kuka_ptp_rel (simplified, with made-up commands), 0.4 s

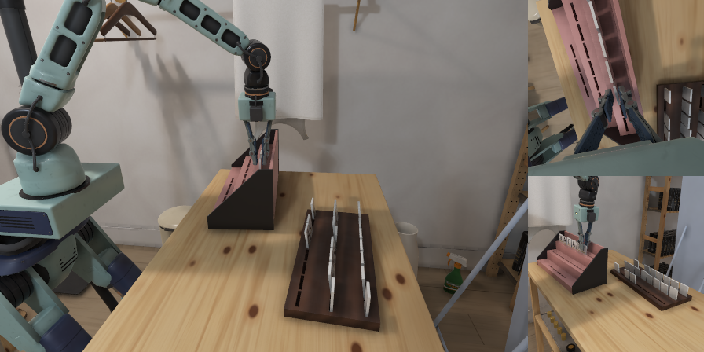R joints -19 28 6 97 6 53 -74, 488 244 165, -2 14 -99, 100 8 0, 15. Torso joints 335. Base. Camera 647 -647 482, -15 91 -38, 99 15 -3

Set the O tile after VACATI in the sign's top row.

PTP_REL {A1 0.06, A2 -0.94, A3 0.08, A4 -0.72, A5 -0.06, A6 1.65, A7 0.24}
